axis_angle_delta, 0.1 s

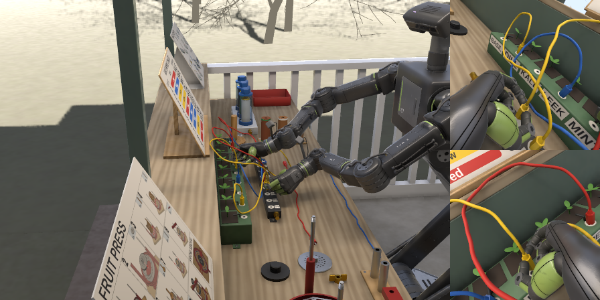R 703 -85 108, 65 55 -52, 64 -77 -1, 2, tips 18 35 105, 18 59 107, 6 45 62, -10 44 55, -22 42 50. L 599 10 66, 79 -34 -51, -40 -92 0, 2, tips 18 -35 106, 20 -58 108, 7 -45 63, -10 -43 55, -23 -42 51. Base. Camera 811 1560 886, -4 -92 -40, -100 5 -2

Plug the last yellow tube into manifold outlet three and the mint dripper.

right position: 0.1 0.2 0.0; gripper: 0.0; thumb: 0.0 0.9 -0.4; index: 0.2 -0.9 -0.5; middle: 0.0 0.0 0.0; ring: 0.0 0.0 0.0; little: 0.1 -0.1 0.0
left position: 0.0 -0.1 -0.2; gripper: 0.0; thumb: 0.0 -0.9 -0.4; index: 0.1 1.0 -0.6; middle: 0.0 0.0 0.0; ring: 0.0 0.0 0.0; little: 0.0 0.0 0.0
base: 0.0 0.0 0.0
